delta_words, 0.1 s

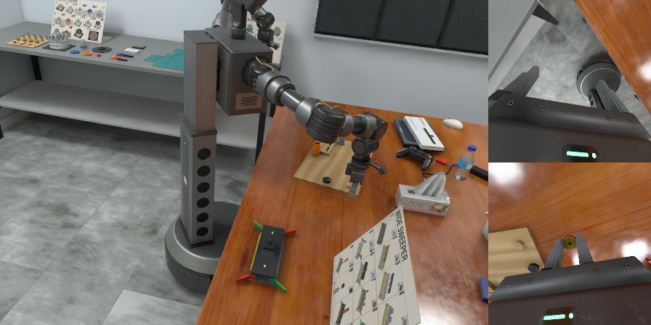R 481 885 1261, 0 100 0, -34 0 -94, 25. L 160 783 2277, 0 100 0, 37 0 -93, 110. Base. Camera 975, 4 53 85, 100 -7 0

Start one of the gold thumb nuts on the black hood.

R left 31 up 2 near 45 ccw 5 close 25 L right 0 B500500500
